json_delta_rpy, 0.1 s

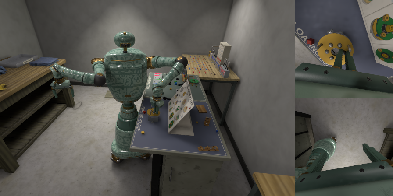R 320 -477 224, 0 0 -100, 0 -100 0, 110. L 421 212 81, 0 0 -100, 82 57 0, 10. Base. Camera 1441 -25 849, -84 14 -52, 15 99 1

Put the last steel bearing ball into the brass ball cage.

{"left": {"grip": 0.00}}
